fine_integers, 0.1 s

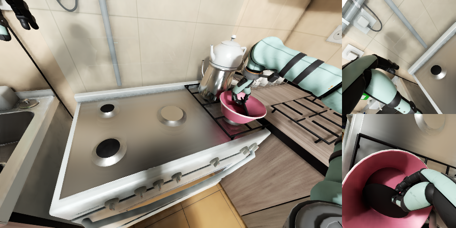R 488 -523 120, -28 -59 -76, 50 59 -64, 0, tips 13 40 102, 18 53 104, 3 54 104. L 561 115 346, 0 1 -100, -100 0 0, 81, tips 13 10 103, 18 -89 104, 3 -90 105. Camera 226 -36 401, 66 -33 -68, -37 -92 10
48840,-52313,12050,-9020,-27217,10629,35,1304,4029,10199,1801,5254,10440,318,5394,10383,56120,11480,34574,-22239,22174,114,8060,1272,1030,10332,1784,-8902,10426,342,-8952,10525

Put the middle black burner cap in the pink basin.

48846,-52321,12072,-9025,-27213,10628,0,1862,6684,8383,1655,2927,9301,363,4414,9963,56123,11470,34567,-22240,22174,119,8060,1272,1030,10332,1784,-8902,10426,342,-8952,10525
